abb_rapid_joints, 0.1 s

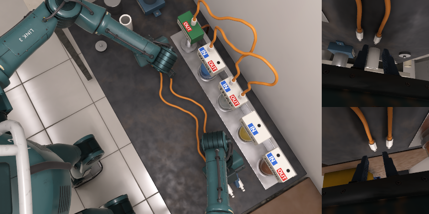R joints 79 22 -112 76 66 -96 -30, 501 -247 50, 1 -63 -78, 100 1 0, 32. L joints 77 28 -108 78 61 -98 -33, 497 287 50, -2 64 -77, -100 -1 2, 32. Torso joints 419. Base. Camera 320 -148 1140, 11 20 -97, 87 -50 0
T_ROB_R: MoveAbsJ [79.3,21.9,-112.2,75.9,65.7,-95.8,-29.9], vmax, fine, tool0;
T_ROB_R: g_MoveTo 32.3;
T_ROB_L: MoveAbsJ [76.6,27.9,-107.8,77.5,60.8,-98.0,-33.0], vmax, fine, tool0;
T_ROB_L: g_MoveTo 32.2;
Set_torso [419.3];
Set_base [0.0,0.0,0.0];

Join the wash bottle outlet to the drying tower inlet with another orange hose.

T_ROB_R: MoveAbsJ [77.1,20.7,-112.5,72.9,64.7,-94.1,-30.0], vmax, fine, tool0;
T_ROB_L: MoveAbsJ [74.5,26.7,-108.2,75.1,59.6,-96.1,-32.9], vmax, fine, tool0;
